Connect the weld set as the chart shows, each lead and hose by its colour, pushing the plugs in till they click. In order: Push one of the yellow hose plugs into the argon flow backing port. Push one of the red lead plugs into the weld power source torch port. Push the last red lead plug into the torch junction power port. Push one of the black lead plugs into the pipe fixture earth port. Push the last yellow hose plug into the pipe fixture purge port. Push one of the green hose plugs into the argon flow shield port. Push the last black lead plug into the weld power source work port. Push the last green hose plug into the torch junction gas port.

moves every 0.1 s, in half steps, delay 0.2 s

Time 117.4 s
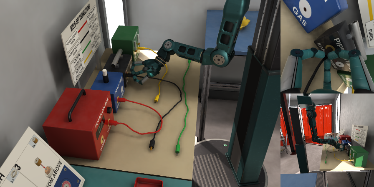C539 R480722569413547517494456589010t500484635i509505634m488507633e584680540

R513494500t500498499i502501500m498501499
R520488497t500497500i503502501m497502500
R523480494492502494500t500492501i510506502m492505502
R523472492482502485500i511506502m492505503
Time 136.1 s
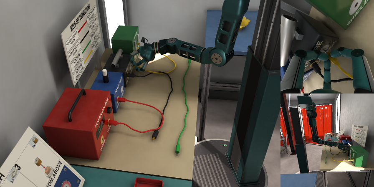C539 R482721589431572507571569489012t500493632i516509637m485508636e584680541

hold
hold
hold
hold
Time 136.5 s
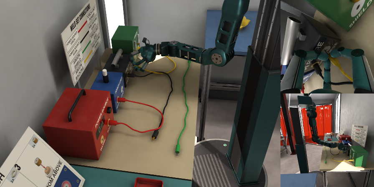C539 R481721589428569507569572490011t500494631i516509637m486508636e584680541

hold
hold
hold
hold
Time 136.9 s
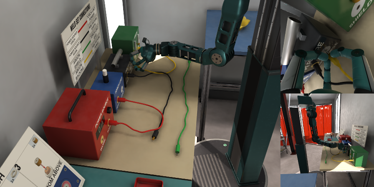C539 R481721589428569507569572490011t500494631i516509637m486508635e584680541

hold
hold
hold
hold
hold
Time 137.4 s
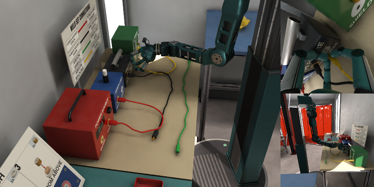C539 R481721589428569507569572490011t500494631i516509637m486508635e584680541

hold
hold
hold
hold
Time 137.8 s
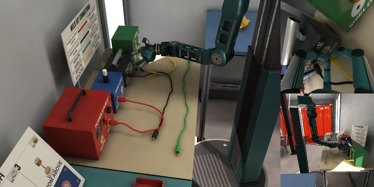C539 R481721589428569507569572490011t500494631i516509637m486508635e584680541

hold
Ri488493491
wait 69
R515498499
R533498497500502500500
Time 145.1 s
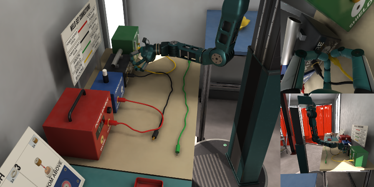C539 R481721589428569507569572490011t500494631i516509638m486508635e584680541

R539504497499504498500
R536504504501508497500
R535508521501516496500
R532512537501524496500
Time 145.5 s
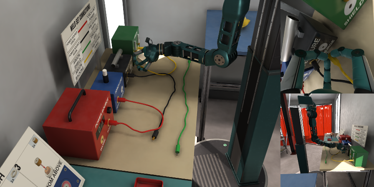C539 R486721588429570508569572489012t500492632i516509638m486508635e588680538

R527520546500526494500
R521526546502526493500
R515528535502522493500
R510528522500516494500
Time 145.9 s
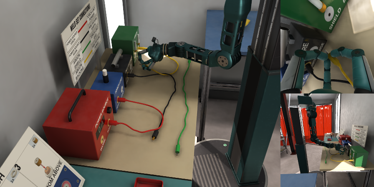C539 R494724597434572520569569477012t500492632i516510638m486508635e590680536

R506524511
R501518504i488493491
R500510500t500496501i492495493m504498496
R500504500t500488504i500500497m497502500
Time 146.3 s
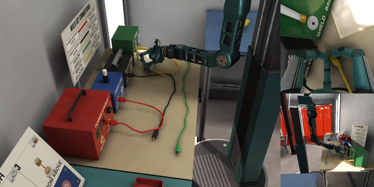C539 R496729601439574526568567471012t500492632i517510638m487508635e589680537

Rt500483504i505503498m491505501
Rt500486503i507504499m491505501
Ri506503501m493504501
Rm497502501
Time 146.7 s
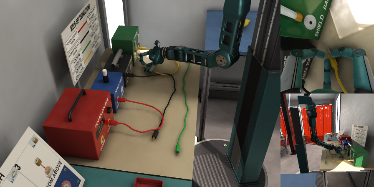C539 R496731601439574526568567471026t500479636i519511635m482511635e589680537

hold
R500498500
R499488498
R501478497
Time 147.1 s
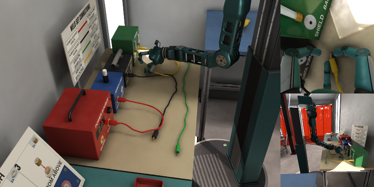C539 R496731601439574526568567471036t500474637i523513636m477513636e589680537

R511470496
R519470493
R517480494
hold
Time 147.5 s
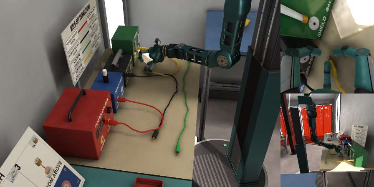C539 R497726600439574526568567471036t500474637i523513636m477513637e591680535

R500498500
hold
hold
hold
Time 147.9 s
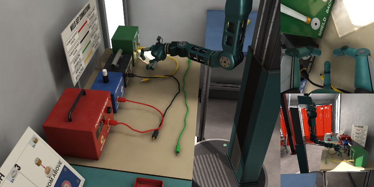C539 R499724600439574526568567471036t500474637i523513636m477513637e592680534

R504492499506492498500t500501500i499499500m501499500
R506486498511480496500
R507480495520470495500
R507474491527464493500
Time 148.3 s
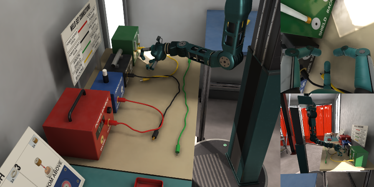C539 R499723600438574526570567475036t500474637i522513636m477513637e592680534

R507474485534458488500
R505474479540454486500
R503476473542450487500
R504480469544450486500
